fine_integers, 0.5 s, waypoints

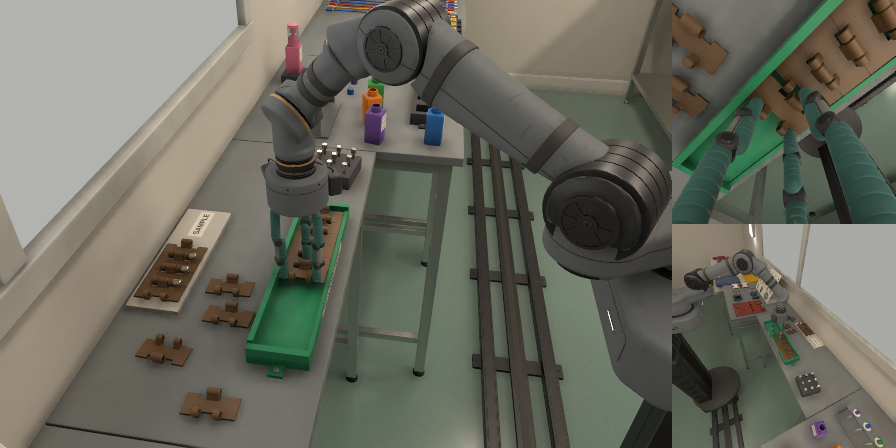R 587 -130 50, -3 1 -100, 0 -100 -1, 50. Base. Camera 387 637 721, 14 -79 -59, -98 -18 0
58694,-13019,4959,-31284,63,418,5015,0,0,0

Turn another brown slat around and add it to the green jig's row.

58775,-13379,3984,-31269,62,283,4438,0,-7,0
